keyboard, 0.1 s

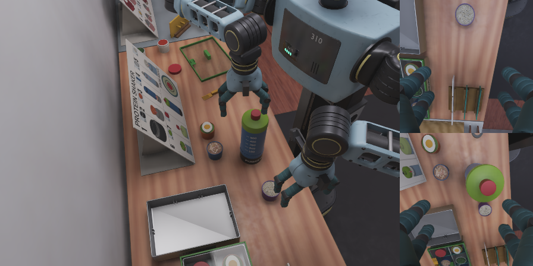R 71 588 521, 3 100 -1, 100 -3 -1, 89, tips 19 -53 131, 19 53 131, -19 52 131, -19 -53 131. L 188 634 297, 0 100 -1, 96 0 27, 88, tips 19 52 131, 19 -52 131, -19 -52 131, -19 52 131. Base. Camera 877, -6 80 60, 100 8 0

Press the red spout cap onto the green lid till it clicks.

R> a21 r6 s2 L> x1
